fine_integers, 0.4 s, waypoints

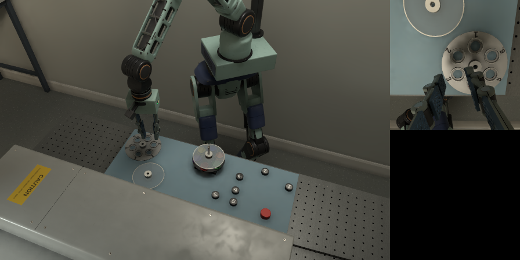R 322 -433 90, 1 1 -100, -39 -92 -1, 34. Camera 1124 -484 941, -66 18 -73, 29 96 -2
32235,-43278,9018,-30699,6180,-58,3442

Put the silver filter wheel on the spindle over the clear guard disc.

29882,-46468,4384,-30760,6202,-71,3443
